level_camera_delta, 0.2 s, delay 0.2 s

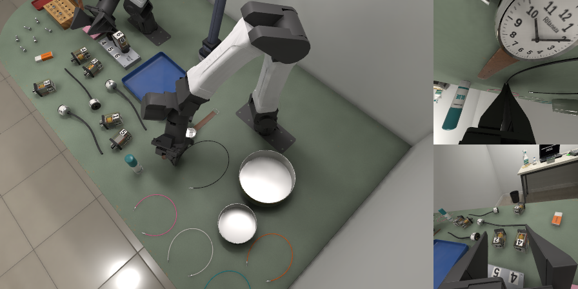R -481 678 752, -43 26 -87, -88 9 46, 75. L -157 779 311, -26 73 -63, 92 0 -39, 2. Camera 1593, -4 90 42, 100 5 0

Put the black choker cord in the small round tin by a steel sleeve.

L508426488493510502498
